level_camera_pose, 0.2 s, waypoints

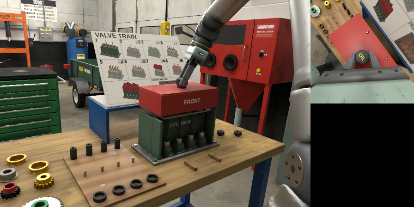R 96 127 780, -40 91 -1, -4 -1 100, 39. Base. Camera 366, 1 26 97, 100 -4 0
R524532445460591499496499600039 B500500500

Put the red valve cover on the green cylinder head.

R524534445459591499495499600029
